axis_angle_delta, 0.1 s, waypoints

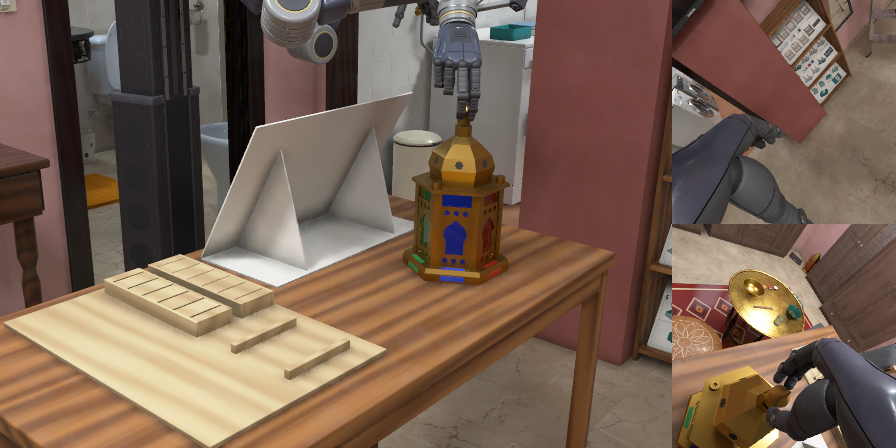R 590 -69 281, 0 0 -100, 41 -91 1, 28, tips 15 25 125, 24 68 126, 6 69 125, -10 42 56, -22 41 51. L 244 549 354, 0 0 -100, -50 -86 0, 96, tips 15 12 123, 21 -106 124, 4 -106 125, -13 -107 122, -28 -104 102. Base. Camera 1036 -1377 553, -44 84 -33, 88 47 1

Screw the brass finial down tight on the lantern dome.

right position: -0.1 0.0 -0.1; rotation: 0.00 0.00 1.00 27.5; gripper: 2.8; thumb: 0.0 0.0 0.0; index: 0.0 -0.1 0.0; middle: 0.0 -0.1 0.0; ring: 0.0 -0.2 0.7; little: 0.1 -0.2 0.6
left position: 0.0 -0.1 0.0; rotation: 0.74 0.14 -0.65 0.8
base: 0.0 0.0 0.0
